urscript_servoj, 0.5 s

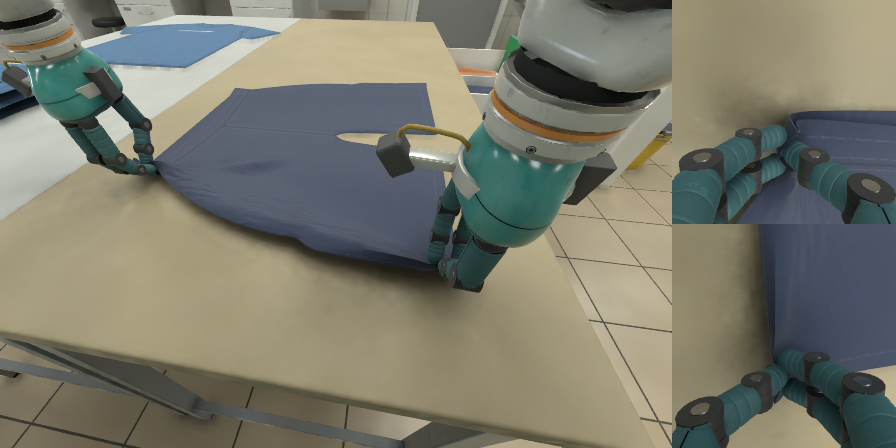R joints 107 42 -119 124 69 -52 122, 345 -111 226, 15 -3 -99, 96 -22 16, 0, tips 0 -6 146, 12 4 147, -12 6 147. L joints 88 62 -103 87 -88 51 34, 528 290 219, 15 -3 -99, 98 -16 15, 0, tips 0 8 146, 12 -6 148, -12 -5 148. Torso joints 487. Base. Head 0 46. Camera 189 0 436, 70 0 -72, 0 -100 0
servoj([1.8599, 0.7394, -2.0761, 2.1723, 1.2008, -0.9085, 2.1365]) # right
rq_move(255) # right
set_thumb([0.000, -0.006, 0.146]) # right
set_index([0.012, 0.004, 0.147]) # right
set_middle([-0.012, 0.006, 0.147]) # right
servoj([1.5279, 1.0779, -1.7984, 1.5148, -1.5284, 0.8932, 0.5922]) # left
rq_move(255) # left
set_thumb([0.000, 0.008, 0.146]) # left
set_index([0.012, -0.006, 0.148]) # left
set_middle([-0.012, -0.005, 0.148]) # left
set_torso([0.487])
set_base([0.000, 0.000, 0.0000])
set_head([0.0011, 0.7993])

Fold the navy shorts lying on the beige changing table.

servoj([1.9356, 0.7668, -2.0678, 2.2431, 1.2073, -0.9392, 2.1677]) # right
set_thumb([0.000, 0.021, 0.131]) # right
set_index([0.012, -0.017, 0.136]) # right
set_middle([-0.012, -0.014, 0.136]) # right
servoj([1.5542, 1.1339, -1.7997, 1.6054, -1.5852, 0.8701, 0.6562]) # left
set_thumb([0.000, -0.020, 0.130]) # left
set_index([0.012, 0.015, 0.136]) # left
set_middle([-0.012, 0.016, 0.136]) # left
